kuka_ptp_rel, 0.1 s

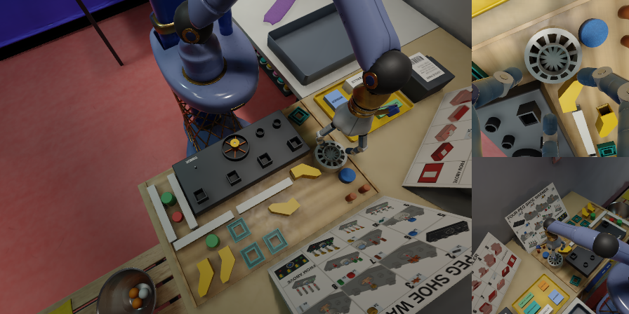R joints -56 43 -51 90 36 64 48, 527 195 139, 0 -1 -100, 64 -77 1, 66, tips 0 -42 147, 35 20 147, -36 20 147. Torso joints 518. Base. Camera 670 -166 726, -37 14 -92, 48 87 -6

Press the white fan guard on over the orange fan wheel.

PTP_REL {A1 0.87, A2 0.60, A3 1.35, A4 0.41, A5 0.46, A6 -1.74, A7 -2.70}
GRIP(70.0)
